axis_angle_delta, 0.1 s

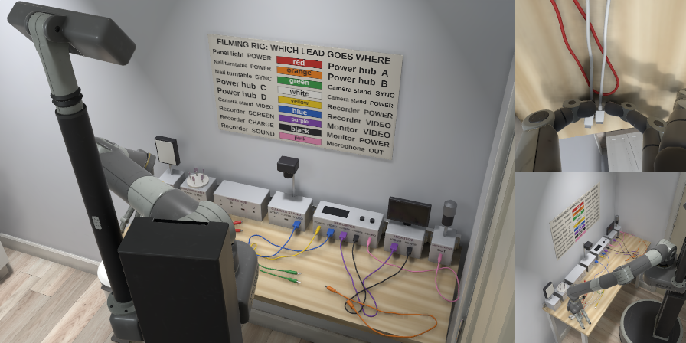R 588 389 7, 1 9 -100, -88 47 3, 12, tips 0 -18 156, 30 125 157, 0 17 160, -30 124 157. Base. Camera -809 -318 1312, 79 17 -59, 16 -99 -6

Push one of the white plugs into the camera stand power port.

position: -0.1 0.1 -0.3; rotation: 0.43 0.74 0.52 0.2; gripper: 0.6; thumb: 0.0 0.2 0.2; index: 0.0 0.0 0.0; middle: 0.0 -0.5 0.0; ring: 0.0 0.0 0.0
base: 0.0 0.0 0.0
